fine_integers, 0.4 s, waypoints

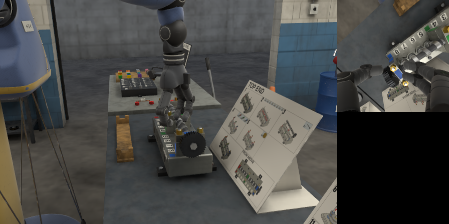R 674 -477 195, 1 0 -100, 61 79 1, 46, tips 0 -34 161, 15 34 164, -15 34 165. Base. Camera 561 -1335 513, 10 94 -31, 99 -11 -2
67431,-47695,19456,10053,29672,128,4590,0,-3438,16075,1517,3386,16443,-1517,3419,16482,0,0,0

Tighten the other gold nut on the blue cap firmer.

61401,-45303,25710,10062,29694,99,6847,0,-4570,17430,1517,4562,17639,-1517,4473,17638,2,5,-1
